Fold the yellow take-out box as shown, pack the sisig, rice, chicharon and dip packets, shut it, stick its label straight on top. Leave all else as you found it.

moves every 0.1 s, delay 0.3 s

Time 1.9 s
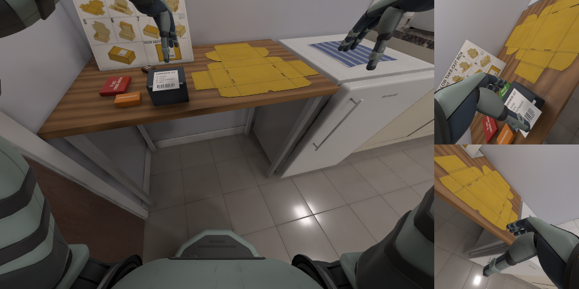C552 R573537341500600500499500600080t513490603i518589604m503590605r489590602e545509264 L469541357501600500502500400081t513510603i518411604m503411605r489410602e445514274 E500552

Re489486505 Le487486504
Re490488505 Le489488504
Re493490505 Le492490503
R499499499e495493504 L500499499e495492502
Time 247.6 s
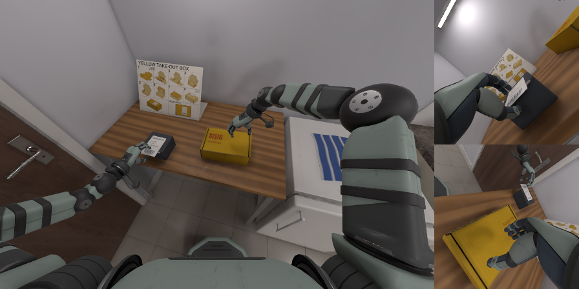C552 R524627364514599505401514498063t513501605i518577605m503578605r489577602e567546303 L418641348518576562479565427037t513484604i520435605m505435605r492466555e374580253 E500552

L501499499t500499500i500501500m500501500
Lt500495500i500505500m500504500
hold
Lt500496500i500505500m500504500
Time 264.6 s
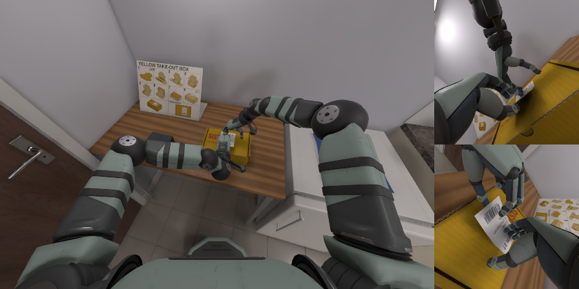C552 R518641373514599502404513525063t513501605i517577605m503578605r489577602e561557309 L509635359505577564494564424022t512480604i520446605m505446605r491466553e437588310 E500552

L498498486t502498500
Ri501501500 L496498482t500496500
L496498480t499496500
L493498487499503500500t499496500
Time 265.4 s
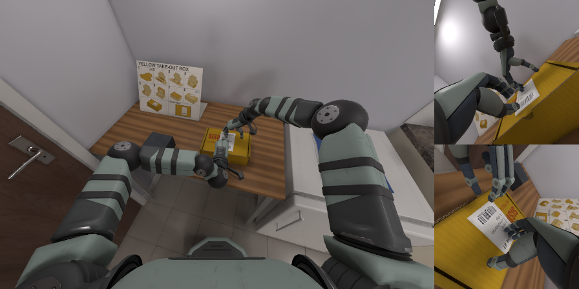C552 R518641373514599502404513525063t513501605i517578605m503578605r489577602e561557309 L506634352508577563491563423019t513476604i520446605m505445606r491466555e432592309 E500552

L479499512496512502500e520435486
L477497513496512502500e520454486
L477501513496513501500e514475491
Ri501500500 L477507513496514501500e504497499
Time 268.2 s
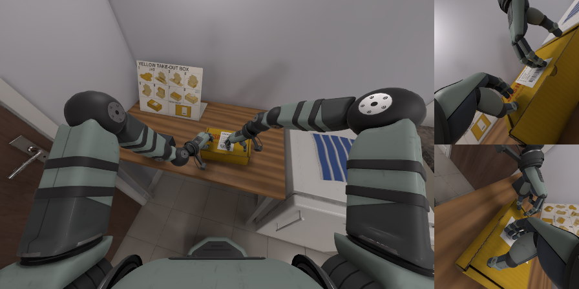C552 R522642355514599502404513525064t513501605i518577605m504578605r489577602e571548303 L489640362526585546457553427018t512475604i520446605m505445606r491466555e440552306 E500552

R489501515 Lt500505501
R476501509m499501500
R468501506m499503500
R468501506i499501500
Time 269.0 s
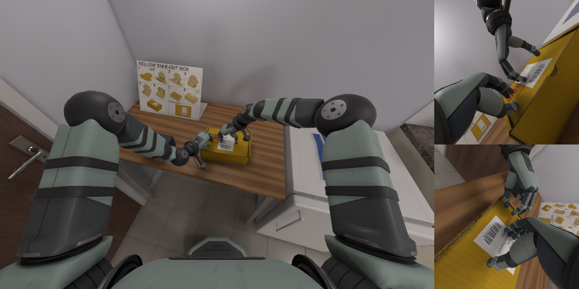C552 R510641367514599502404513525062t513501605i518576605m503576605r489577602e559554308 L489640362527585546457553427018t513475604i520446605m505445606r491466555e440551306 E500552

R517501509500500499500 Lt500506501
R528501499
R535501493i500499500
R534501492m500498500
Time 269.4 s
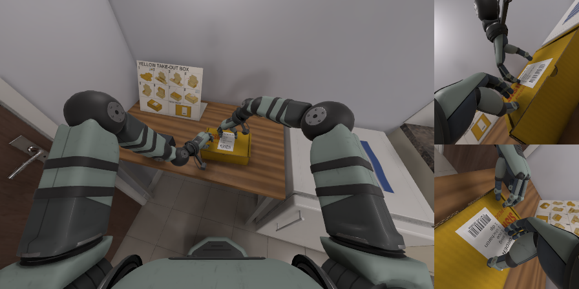C552 R512641374514599502404513525064t513501605i518578605m503579605r489577602e556559310 L489640362527585546457553427017t513475605i520446605m505445606r491466555e440551306 E500552

R522501495 Lt499507500
R508501498i500499500m500497501
R502501499i500498500
hold
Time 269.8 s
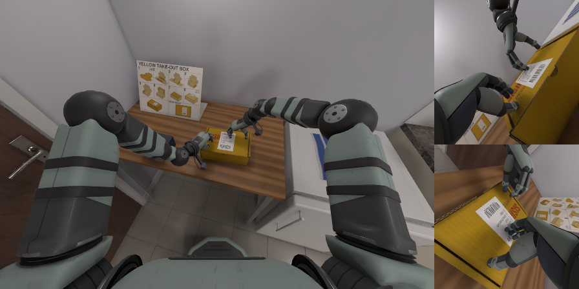C552 R525641372514599502404513525065t513501605i518579605m503579605r489577602e565556308 L489640362527585546457553427018t513476605i520446605m505445606r491466555e440551306 E500552

R502499499m500498500 L499499499t499506501
R502487499 L500487499
R504474496500501500500t500498500i500503500m500501500r500503500 L497475497499500500500t499508501i500497501m500497500
R515475481502507504500t500497500i500504500m500503500r500504500e529479484 L481476489497502502500t500505500i500493501m500494500
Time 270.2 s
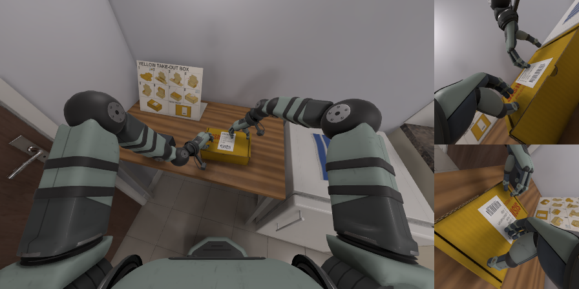C552 R525641372514599502404513525063t513501605i518577605m503578605r489577602e566556308 L489640362527585546457553427018t513476604i520446605m505445606r491466555e440551306 E500552

R528483466503514508500t500498500i500502500m500502500r500502500e553480473 L463485480494505505500t500498499i500498500m500498499
R534487459503516510500t500496500i500503500m500504500r500504500 L456489476492506506500t501499500i500496500m500497500
R534489459503517510500t500498500i500502500m500502500r500502500 L455491477492506506500t500498500i500499500m500499500
R534491459504517510500t500495500i500505500m500505500r500505500 L454492479492507506500t500503500i500495500m500495500
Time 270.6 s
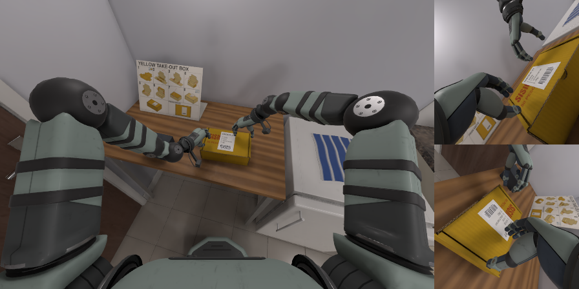C552 R530633367511599503406509532067t513499605i518580605m503579605r489580602e572549303 L483633359525587542454549426030t512484605i520441606m505441606r491466555e438543301 E500552

R533491460504516510500t500498500i500502500m500502500r500502500 L454493479492507506500t500500499i500499500m500499500
R533490459503516510500t500496499i500504500m500505500r500504500 L454492478492506506500t500503500i500497500m500496500
R531490461502515509500t500495499i500505499m500506500r500506500 L455492478492506506500t500501500i500499500m500499500
R518494476501509506500 L455492477492507506500t500504500i500496500m500496500
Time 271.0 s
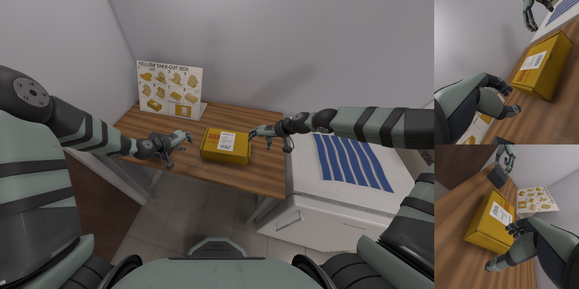C552 R545628350497600508417493556076t512495605i518584605m503583605r489584603e597544286 L463629349520594529443535426032t512483605i520439606m505439605r491466555e425534293 E500552

R505498492 L458493479492506506500t500507500i500493500m500494500
L473496489495504504500t500510500i500490500m500491500
L490499497t500511500i500489500m500489500
R499500500500500500500 L498500499t500512500i500489500m500489500
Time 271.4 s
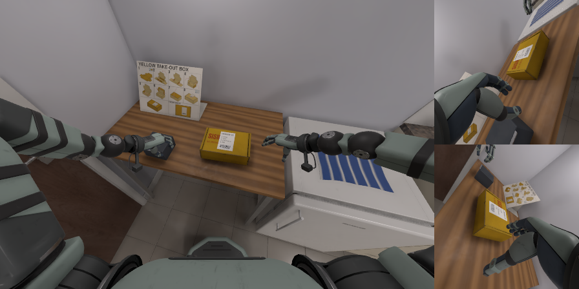C552 R555625339487598512430482569080t512490603i518589604m503589605r489590603e614549265 L441625339513598514432519429040t512486604i520434606m505434605r491466555e416526282 E500552

Lt500512500i500489500m500488500
L501499498t501512500i500492500m500489500
R500499498 Lt501510499i500491499m500490500
R500499499
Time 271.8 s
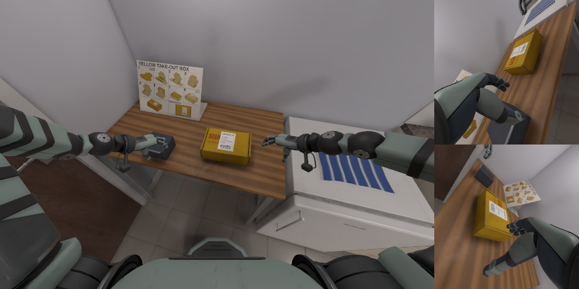C552 R556625339487598512429483569080t512489603i518589604m503589605r489591603e615549264 L438625337512599513431517430064t512499605i520422606m506423606r491466555e416526280 E500552

R500499499 L500501500
Lt500501500
hold
L500499498
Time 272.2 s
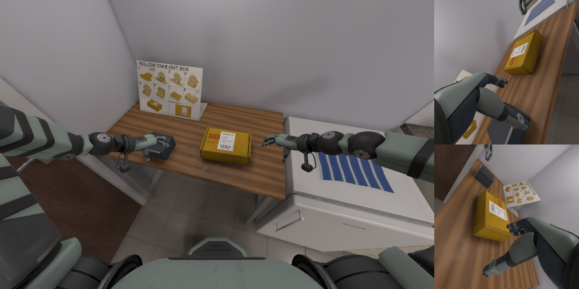C552 R556625339487598512429483569080t512489603i518589604m503589605r489591603e615549264 L438625337512598513431517430081t513510603i520413605m506411606r491466555e416526280 E500552

hold
hold
hold
hold
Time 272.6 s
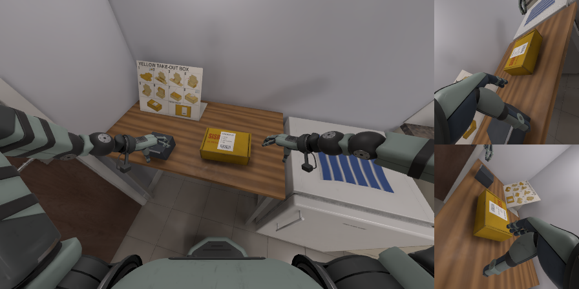C552 R556625338487598512429483569080t512489603i518589604m503589605r489591603e615549264 L439625337512598513431517430081t513511603i520413605m506411606r491466555e416526280 E500552

hold
hold
hold
hold
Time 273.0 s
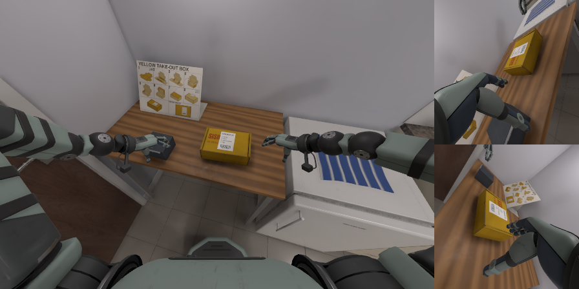C552 R556625338487598512429483569080t512489603i518589604m503589605r489591603e615549264 L439625337512598513431517430081t513511603i520413605m506411606r491466555e416526280 E500552

hold
hold
hold
hold
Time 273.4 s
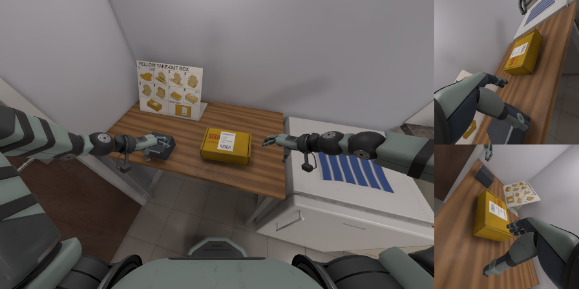C552 R556625338487598512429483569080t512489603i518589604m503589605r489591603e615549264 L439625337512598513431517430081t513511603i520413605m506411606r491466555e416526280 E500552

done
